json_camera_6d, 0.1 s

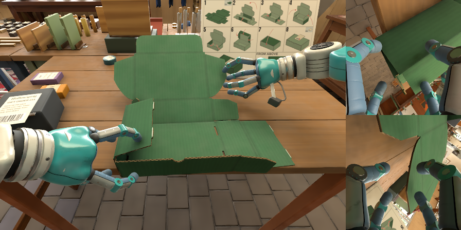R 168 -102 503, -87 13 48, -33 -87 -36, 53, tips 0 -33 123, 33 0 123, 0 33 123, -33 0 123. L -98 77 315, 51 22 83, -58 -63 52, 80, tips 0 47 123, 46 0 123, 0 -47 123, -47 0 123. Base. Head 0 42. Camera 335, 0 -74 -67
{"right": {"position": [0.168, -0.102, 0.503], "rotation": [-0.378, 0.467, -0.799, -0.328, -0.875, -0.356], "gripper": 0.053, "thumb": [0.000, -0.033, 0.123], "index": [0.033, 0.000, 0.123], "middle": [0.000, 0.033, 0.123], "ring": [-0.033, 0.000, 0.123]}, "left": {"position": [-0.098, 0.077, 0.315], "rotation": [-0.636, 0.747, 0.194, -0.576, -0.627, 0.524], "gripper": 0.080, "thumb": [0.000, 0.047, 0.123], "index": [0.046, 0.000, 0.123], "middle": [0.000, -0.047, 0.123], "ring": [-0.047, 0.000, 0.123]}, "base": [0.000, 0.000, 0.000], "head": [0.000, 0.731]}

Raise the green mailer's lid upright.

{"right": {"position": [0.127, -0.100, 0.502], "rotation": [-0.379, 0.462, -0.801, -0.330, -0.877, -0.350], "gripper": 0.043, "thumb": [0.000, -0.028, 0.123], "index": [0.028, 0.000, 0.123], "middle": [0.000, 0.027, 0.123], "ring": [-0.027, 0.000, 0.123]}, "left": {"position": [-0.097, 0.078, 0.315], "rotation": [-0.639, 0.745, 0.192, -0.576, -0.629, 0.523], "gripper": 0.080, "thumb": [0.000, 0.047, 0.123], "index": [0.047, 0.000, 0.123], "middle": [0.000, -0.047, 0.123], "ring": [-0.045, 0.000, 0.123]}, "base": [0.000, 0.000, 0.000], "head": [-0.001, 0.731]}
